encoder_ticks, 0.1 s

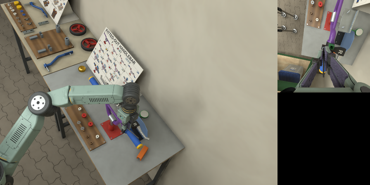R joints -31 120 88 65 63 104 -141, 802 -55 258, 0 0 -100, 97 24 0, 4. Torso joints 599. Base. Camera 404 -501 1263, 44 45 -78, 82 -56 14
1692,3417,3050,2785,2760,3231,441,4,599,0,0,2048

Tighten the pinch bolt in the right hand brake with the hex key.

1692,3415,3048,2787,2763,3232,463,0,599,0,0,2048
